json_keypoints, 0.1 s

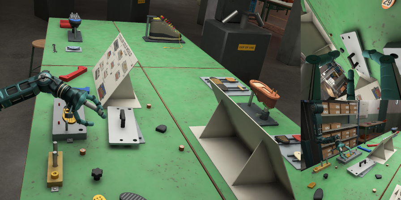R 493 -63 124, 74 -11 -66, -25 87 -43, 66, tips 0 -41 152, 36 21 153, -36 21 152. Base. Camera 204 -1108 746, 40 80 -44, 91 -39 11
{"arm": {"points": [404.1, -50.0, 202.9, 504.3, -100.4, 142.4, 482.4, -25.7, 105.3], "thumb": [0.0, -41.2, 152.2], "index": [36.3, 20.9, 152.5], "middle": [-35.6, 20.6, 152.0]}, "base": [0.0, 0.0, 0.000]}

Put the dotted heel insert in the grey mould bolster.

{"arm": {"points": [415.3, -83.6, 200.0, 515.4, -144.8, 149.9, 504.2, -69.2, 109.6], "thumb": [0.0, -41.3, 152.3], "index": [35.9, 21.0, 152.5], "middle": [-34.9, 20.4, 151.9]}, "base": [0.2, 0.0, 0.000]}
